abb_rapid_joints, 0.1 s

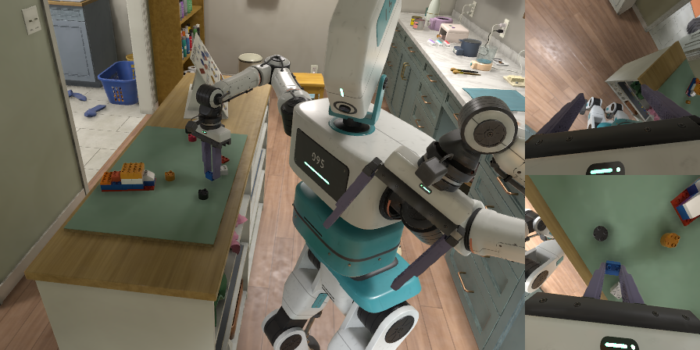R joints 75 111 -74 136 -84 88 4, 239 -425 56, -1 1 -100, 36 -93 -1, 30. L joints 44 110 14 128 -39 95 -105, 250 285 322, 35 -25 -90, 40 -83 39, 128. Torso joints 351. Base. Camera 637 645 770, -40 -74 -53, -89 45 4
T_ROB_R: MoveAbsJ [75.2,110.9,-73.9,135.8,-84.3,88.0,4.4], vmax, fine, tool0;
T_ROB_R: g_MoveTo 30.2;
T_ROB_L: MoveAbsJ [44.4,110.2,13.9,128.2,-39.4,95.4,-105.0], vmax, fine, tool0;
T_ROB_L: g_MoveTo 128.0;
Set_torso [350.7];
Set_base [0.0,0.0,0.0];

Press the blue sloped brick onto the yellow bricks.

T_ROB_R: MoveAbsJ [76.2,105.0,-67.5,128.8,-81.0,94.9,9.9], vmax, fine, tool0;
T_ROB_R: g_MoveTo 20.3;
T_ROB_L: MoveAbsJ [44.3,110.3,13.9,128.2,-39.4,95.3,-105.0], vmax, fine, tool0;
